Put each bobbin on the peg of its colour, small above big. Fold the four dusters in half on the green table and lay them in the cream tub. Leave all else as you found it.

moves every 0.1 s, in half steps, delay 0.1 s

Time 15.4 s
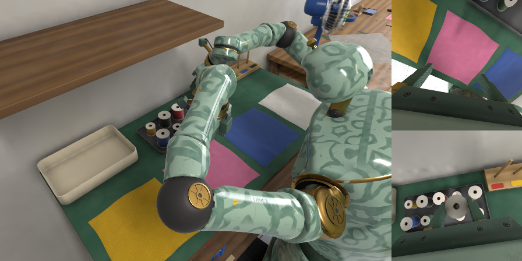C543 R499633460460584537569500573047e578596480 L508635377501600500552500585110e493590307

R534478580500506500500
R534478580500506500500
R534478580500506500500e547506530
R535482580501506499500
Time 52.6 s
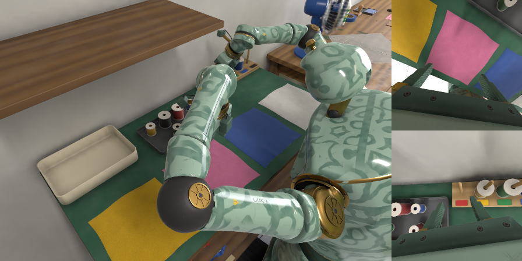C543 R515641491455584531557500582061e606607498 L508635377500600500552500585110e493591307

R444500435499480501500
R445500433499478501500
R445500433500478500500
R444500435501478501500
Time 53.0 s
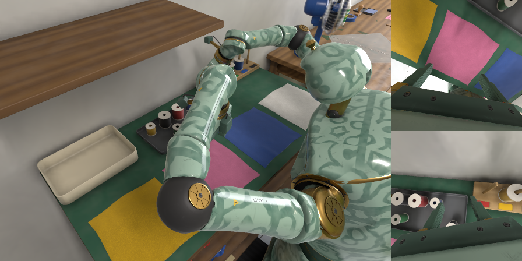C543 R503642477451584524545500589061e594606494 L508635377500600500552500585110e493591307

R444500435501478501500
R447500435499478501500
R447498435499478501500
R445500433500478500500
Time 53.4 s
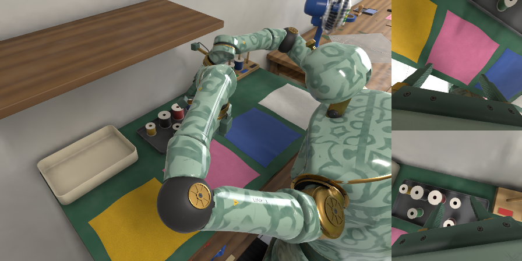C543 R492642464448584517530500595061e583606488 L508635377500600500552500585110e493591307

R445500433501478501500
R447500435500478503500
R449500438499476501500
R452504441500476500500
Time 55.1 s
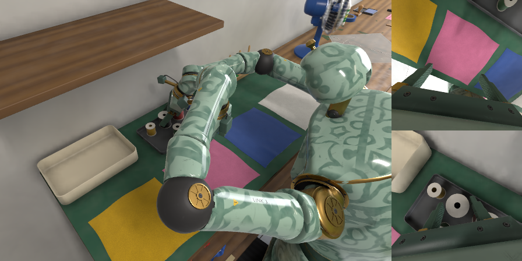C543 R465659439445584501502500600061e560617469 L508635377500600500552500585110e493591307

R497498503
R499498501500500500496
hold
R501498499501498501496
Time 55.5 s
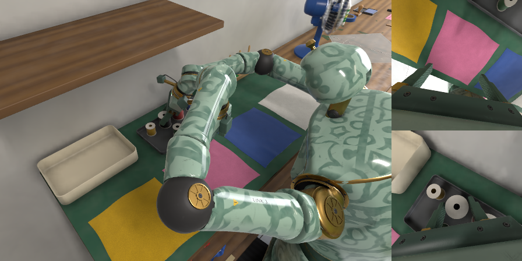C543 R464659439445584501502500600053e560617468 L508635377501600500552500585110e493591307

hold
R500498500500500500496
hold
R501498499500500500496
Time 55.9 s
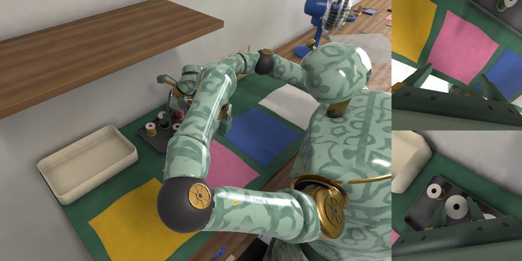C543 R464659439445584501502500600046e560617468 L508635377501600500552500585110e493591307

hold
hold
R500488500
R500476500
R501456499
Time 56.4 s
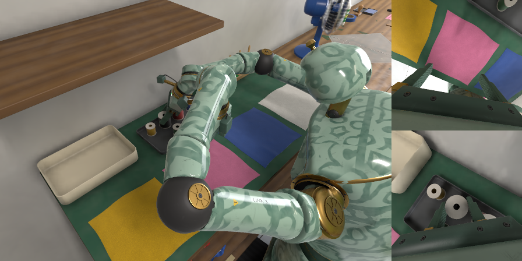C543 R464659439445584501502500600046e560617468 L508635377501600500552500585110e493591307

R503438500
R505422506
R512416513500502500500
R530432535500510500500
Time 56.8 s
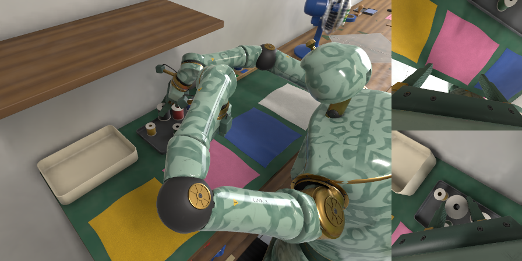C543 R465647440445584501501500600046e560611467 L508635377501600500552500585110e493591307

R547456555500518500500
R557472570500520500500
R560478572501520499500
R562480571500520497500
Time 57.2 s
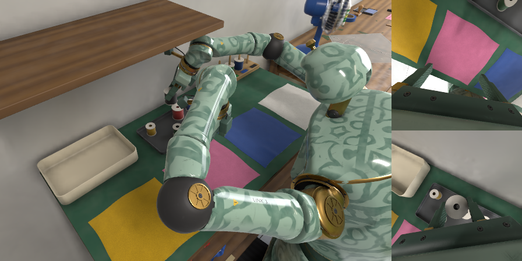C543 R473637450445583506512500599046e568604474 L508635377501600500552500585110e493591307

R562480571499520499500
R563482573500520500500
R563480573501522499500
R562480571501522499500
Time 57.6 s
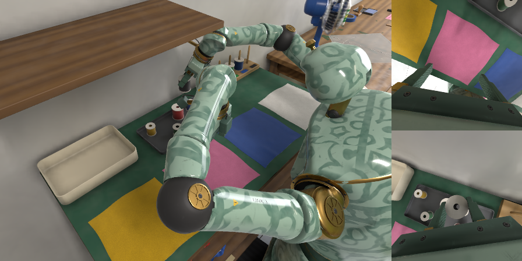C543 R486633465447583514525500597046e580600484 L508635377501600500552500585110e493591307

R562478571500520500500
R563482573500520500500
R563482573499520499500
R562486571501520499500
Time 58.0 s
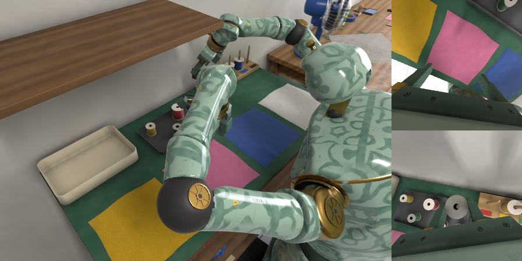C543 R498629479449583522540500592046e592598490 L508635377501600500552500585110e493591307

R563490573501520499500
R563494573500522500500
R564498571500522500500
R564498571500522500500
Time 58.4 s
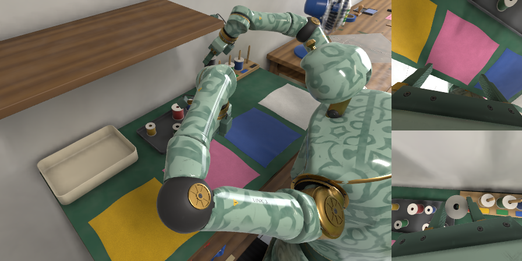C543 R511627494453584529552500585046e604598495 L508635377501600500552500585110e493591307

R566498573501522499500
R564500574501522499500
R563500573500520500500
R564500571500520500500
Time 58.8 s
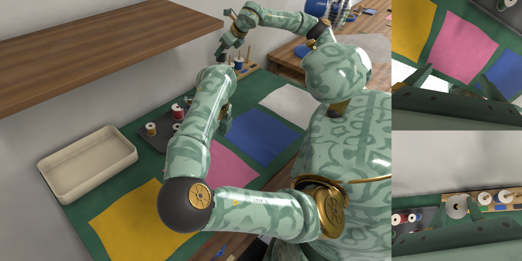C543 R524627510458584536565500576046e616600498 L508635377501600500552500585110e493591307

R564498571500522500500
R564498571501522499500
R564500571501522499500
R564498571501522499500
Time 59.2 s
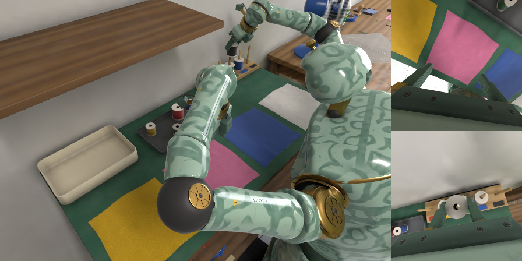C543 R538628525464584541576500565046e626603499 L508635377501600500552500585110e493591307

R564498571500522500500
R564498571500520500500
R564500571500520500500
R558500564501520499500
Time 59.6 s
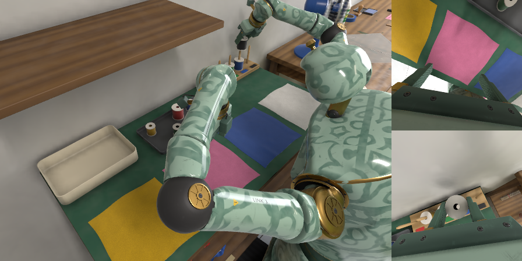C543 R551628540471584546585500553046e633606500 L508635377501600500552500585110e493591307

R551498554501518499500
R536498538503512500500
R523498522501506501500
R511498509500504500500
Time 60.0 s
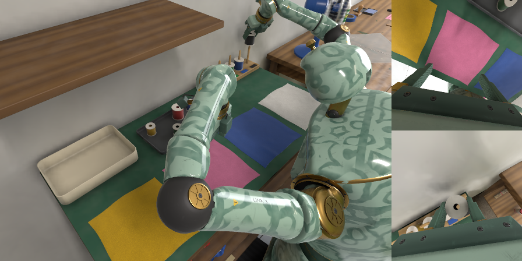C543 R561628551477584549590500543046e636608500 L508635377501600500552500585110e493591307

hold
R500498500
hold
hold
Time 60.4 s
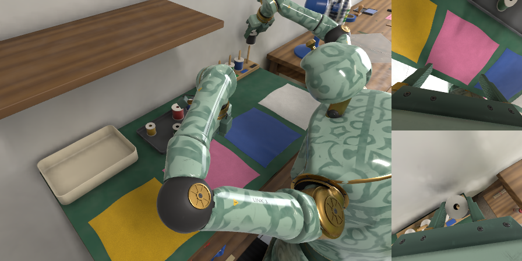C543 R563628553478584550591500541046e637608500 L508635377500600500552500585110e493591307

R500502497
R499506499
R499508501
R499510501
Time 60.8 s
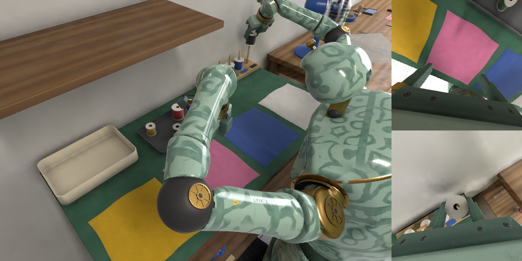C543 R562629553478584550591500541046e637608500 L508635377500600500552500585110e493591307

R500510500
R501510499
R501510499
R501510499
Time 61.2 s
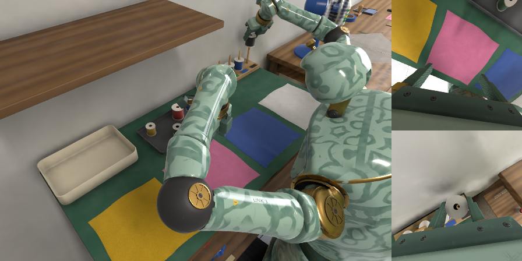C543 R562631553478584550591500541046e637609500 L508635377500600500552500585110e493591307

R501510499
R501510499
R501512499
R500512500
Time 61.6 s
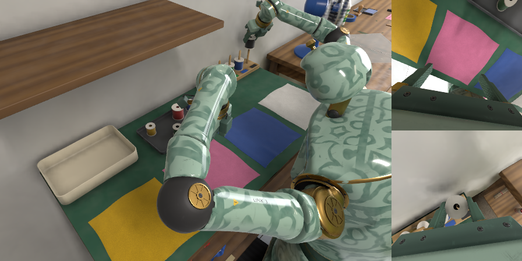C543 R562634553478584550591500541046e637610500 L508635377500600500552500585110e493591307

R500510500
R501508499
R501510499
R501510499
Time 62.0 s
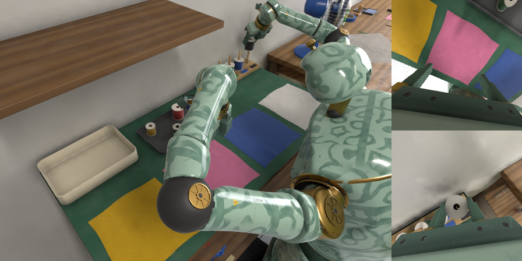C543 R562637553478584550591500541046e638611500 L508635377500600500552500585110e493591307

R501510499
R501510499
R501510499
R501510499
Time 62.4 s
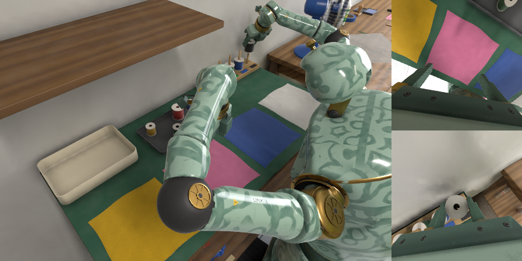C543 R562639553478584550591500541046e638612501 L508635377500600500552500585110e493591307

R501510499
R501510499
R500510500
R500510500
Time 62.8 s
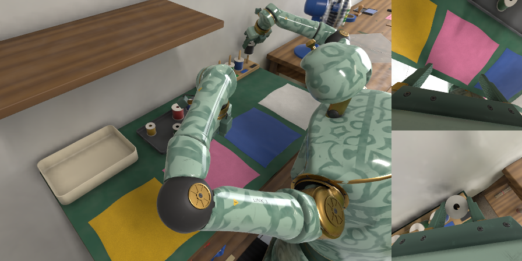C543 R562641553478584550591500541046e639613501 L508635377500600500552500585110e493591307

R501510499
R501510499
R501510499
R501510499
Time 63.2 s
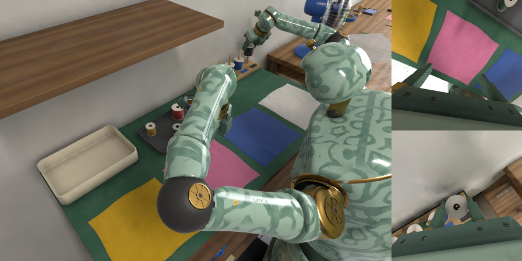C543 R562644553478584550591500541046e639614501 L508635377500600500552500585110e493591307

R501510499
R501512499
R501512499
R501510499
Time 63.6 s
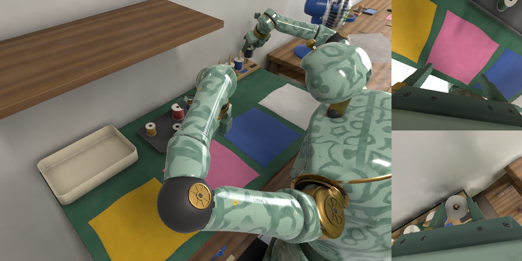C543 R562647553478584550591500541046e640615501 L508635377500600500552500585110e493591307

R501508499
R500510500
R500510500
R501510499
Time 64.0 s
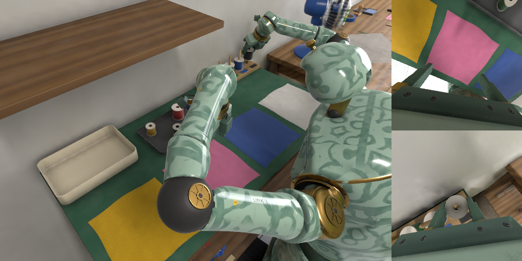C543 R562649553478584550591500541046e640616501 L508635377500600500552500585110e493591307

R501510499
R501510499
R501510499
R501510499
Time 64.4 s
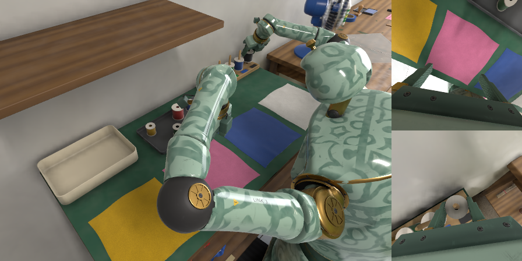C543 R562651553478584550591500541046e641617501 L508635377500600500552500585110e493591307

R501510499
R500510500
R500510500
R501510499
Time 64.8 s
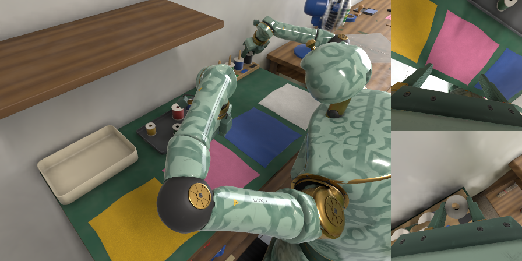C543 R562654553478584550591500541046e641618501 L508635377500600500552500585110e493591307

R501506499
R501502499
hold
hold
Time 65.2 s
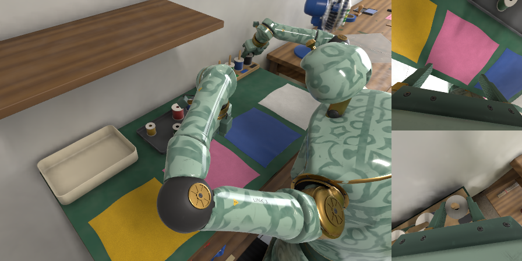C543 R562656553478584550591500541046e641618501 L508635377500600500552500585110e493591307

R501498499500498500510
R501498499500498500509
hold
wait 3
R503494497500500500506
